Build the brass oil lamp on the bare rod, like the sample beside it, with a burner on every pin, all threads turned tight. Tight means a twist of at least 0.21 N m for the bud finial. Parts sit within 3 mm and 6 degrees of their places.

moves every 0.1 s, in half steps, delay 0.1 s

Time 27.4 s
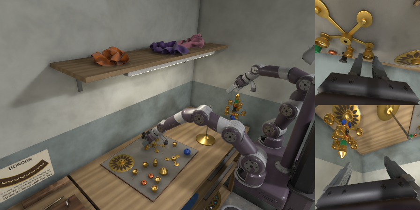C526 R633618562465579551417500444094e691574475 L482697513449579534444500417030e559614461

L502506501
L503506499
L503506499
L501508498
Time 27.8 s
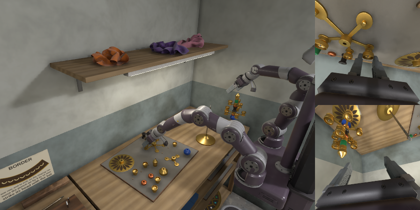C526 R633618562465579551417500444094e691574475 L482699514449579534444500417030e559615461

L500508500
hold
L503500499
hold
hold
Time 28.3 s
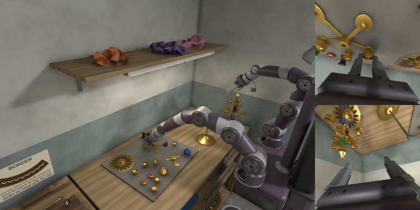C526 R633618562465579551417500444094e691574475 L482700514449579534444500417030e559616461

L501500498500500500515
hold
hold
L503498499
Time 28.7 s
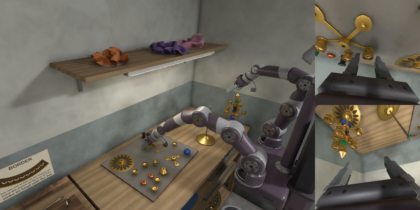C526 R633618562465579551417500444094e691574475 L482700514449579534444500417045e559616461

L503488499
L502472497
L502458482500498500500
L502452459500494500500
L502460431500488500500
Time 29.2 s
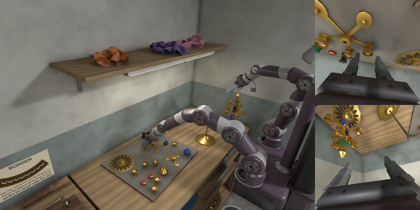C526 R633618562465579551417500444094e691574475 L482695511449579534445500417045e561611458

L502474405500484500500
L503490392500482500500
L502504389500482500500
L503512392500482500500
